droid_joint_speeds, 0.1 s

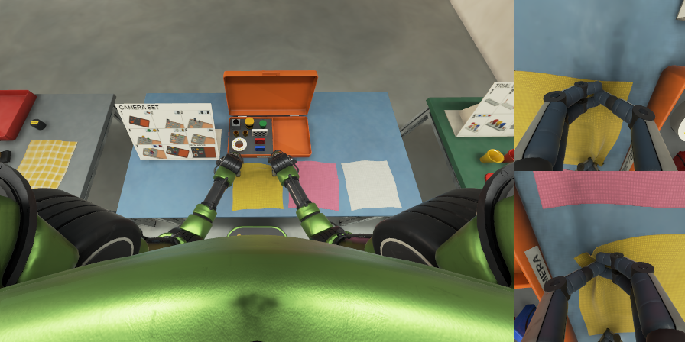R joints -22 -5 85 -18 -44 -151, 457 -96 15, -3 0 -100, -100 -2 2, 0, tips 0 -1 139, 12 4 143, -12 5 143. L joints -21 -6 86 -19 -45 -149, 454 104 15, -2 0 -100, 100 2 -2, 0, tips 0 1 139, 12 -5 142, -12 -4 142. Torso joints 823. Base. Head 0 69. Camera 89 0 953, 36 0 -93, 0 -100 0

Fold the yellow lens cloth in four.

[-0.01, -0.03, 0.03, -0.01, 0.00, 0.02, 1.00, 0.000, 0.019, -0.001, 0.000, -0.012, -0.007, 0.000, -0.013, -0.003, -0.01, -0.02, 0.02, -0.01, 0.00, 0.01, 1.00, 0.000, 0.101, 0.068, 0.000, -0.066, 0.038, 0.000, -0.074, 0.045, 0.000, 0.000, 0.000, 0.00, 0.00, 0.00]
